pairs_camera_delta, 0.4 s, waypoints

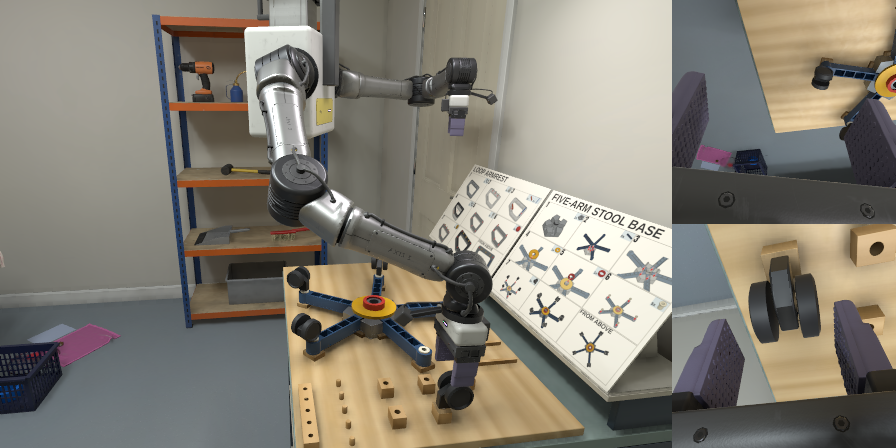R 211 253 743, -5 96 29, -15 -29 95, 63. L 366 -286 1275, -1 96 29, -20 28 -94, 94. Base. Camera 1406, 1 -96 -29

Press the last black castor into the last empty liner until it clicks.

R: position x=-1 y=+4 z=+2 rotation rx=-0.1 ry=+0.0 rz=+0.0 grip=+1 | L: position x=+0 y=+0 z=+0 | base forward=+0 left=+0 turn_left=+0.0
